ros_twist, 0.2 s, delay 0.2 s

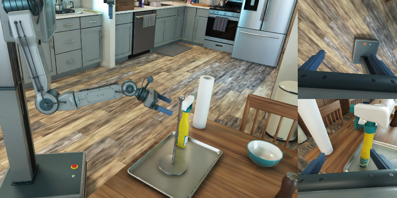R 695 -356 173, 90 -18 -39, -20 -98 -1, 110. L 450 378 470, 0 0 -100, 0 -100 0, 110. Camera 379 -1378 728, 19 88 -44, 98 -17 6

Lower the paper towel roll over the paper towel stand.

right_twist: {linear: {x: 0.155, y: 0.152, z: 0.071}, angular: {x: -0.02, y: -0.08, z: 0.12}}
right_gripper: {position: 0.110}
left_twist: {linear: {x: -0.001, y: 0.003, z: -0.001}, angular: {x: 0.00, y: 0.00, z: 0.00}}
left_gripper: {position: 0.110}
